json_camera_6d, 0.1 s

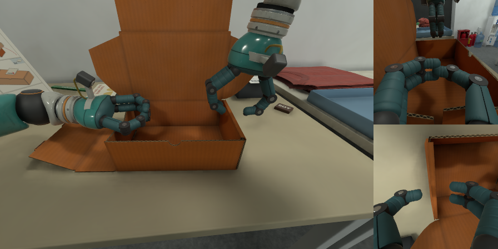R 98 -25 322, -18 81 56, -98 -14 -11, 42, tips 0 -30 129, 12 29 130, -12 29 131. L -79 -21 328, 100 6 6, 1 65 -76, 0, tips 0 3 126, 12 -1 129, -12 -1 129. Base. Head 0 35. Camera 259, 0 -82 -57
{"right": {"position": [0.098, -0.025, 0.322], "rotation": [0.013, 0.575, -0.818, -0.984, -0.136, -0.111], "gripper": 0.042, "thumb": [0.000, -0.030, 0.129], "index": [0.012, 0.029, 0.130], "middle": [-0.012, 0.029, 0.131]}, "left": {"position": [-0.079, -0.021, 0.328], "rotation": [0.086, -0.755, -0.650, 0.006, 0.653, -0.757], "gripper": 0.000, "thumb": [0.000, 0.003, 0.126], "index": [0.012, -0.001, 0.129], "middle": [-0.012, -0.001, 0.129]}, "base": [0.000, 0.000, 0.000], "head": [0.001, 0.609]}

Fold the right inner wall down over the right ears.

{"right": {"position": [0.094, -0.024, 0.324], "rotation": [0.012, 0.574, -0.819, -0.984, -0.137, -0.111], "gripper": 0.042, "thumb": [0.000, -0.030, 0.129], "index": [0.012, 0.029, 0.130], "middle": [-0.012, 0.030, 0.131]}, "left": {"position": [-0.080, -0.014, 0.332], "rotation": [0.062, -0.766, -0.640, 0.006, 0.641, -0.767], "gripper": 0.000, "thumb": [0.000, -0.003, 0.122], "index": [0.012, 0.006, 0.124], "middle": [-0.012, 0.005, 0.125]}, "base": [0.000, 0.000, 0.000], "head": [0.001, 0.609]}
